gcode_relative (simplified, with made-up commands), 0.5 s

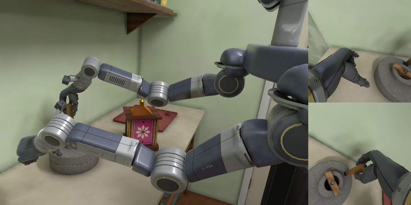R 721 -287 1004, 0 -1 -100, 91 -41 0, 22, tips 15 27 124, 24 64 125, 6 64 125, -10 43 56, -22 42 51. L 719 -41 948, 8 -61 -79, -99 -12 -1, 66, tips 15 10 124, 15 -100 126, 6 -44 74, -10 -40 66, -22 -39 60. Base. Camera 347 574 1354, 1 -95 -31, -100 -3 7

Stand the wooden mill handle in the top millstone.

T1 G91 G1 X-0.2 Y0.0 Z-20.7 A0.3 B-0.1 C0.0 S7.4
T2 G91 G1 X0.0 Y0.0 Z0.0 A0.0 B0.0 C0.0 S66.1
